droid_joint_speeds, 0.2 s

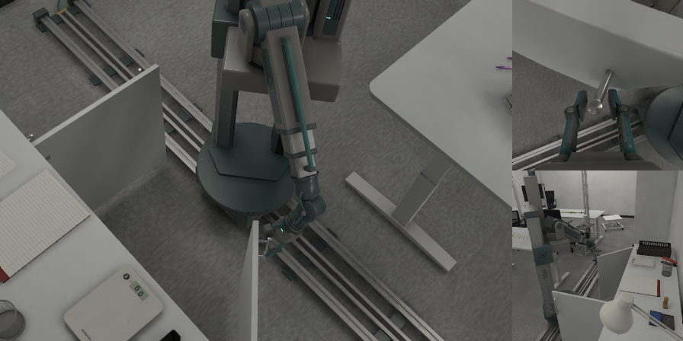R joints -24 51 52 44 -40 -56 109, 504 75 605, 26 -46 -85, -87 -49 0, 36. Torso joints 655. Base. Camera 1214 -57 2324, -50 4 -87, -9 99 9

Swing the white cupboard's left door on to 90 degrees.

[0.01, 0.00, 0.002, 0.002, 0.00, 0.01, 0.00, 0.63, 0.000, 0.000, 0.000, 0.00]
